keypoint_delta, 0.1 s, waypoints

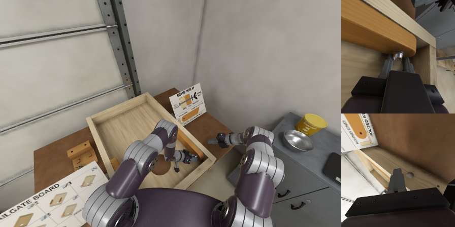R 283 815 486, -70 65 29, 48 74 -47, 0. L 160 871 388, 76 62 19, 54 -44 -72, 31. Base. Camera 926, 0 73 69, 100 0 0

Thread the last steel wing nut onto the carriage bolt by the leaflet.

R463470522511501517517501528 L486495493500499498500499498 B500500500
